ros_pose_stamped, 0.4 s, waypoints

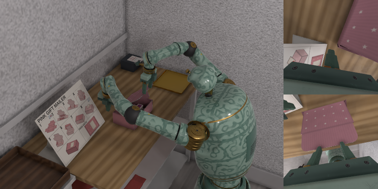R 527 -10 1031, 8 0 -100, 0 -100 0, 60. L 708 129 914, 14 -15 -98, -99 -10 -13, 0. Base. Camera -323 1626 2276, 39 -72 -57, -88 -48 1
right_pose: {position: {x: 0.5268, y: -0.0096, z: 1.0311}, orientation: {x: 0.999, y: 0.000, z: 0.038, w: 0.001}}
right_gripper: {position: 0.0598}
left_pose: {position: {x: 0.7075, y: 0.1294, z: 0.9137}, orientation: {x: 0.735, y: -0.670, z: 0.102, w: 0.007}}
left_gripper: {position: 0.0000}
base: {forward: 0.0000, left: 0.0000, turn_left: 0.000}

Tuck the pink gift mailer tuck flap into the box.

right_pose: {position: {x: 0.5270, y: -0.0100, z: 1.0303}, orientation: {x: 0.999, y: -0.001, z: 0.038, w: 0.002}}
left_pose: {position: {x: 0.7099, y: 0.0493, z: 0.8881}, orientation: {x: 0.700, y: -0.709, z: 0.082, w: 0.021}}
left_gripper: {position: 0.0001}
base: {forward: 0.0001, left: 0.0000, turn_left: 0.000}
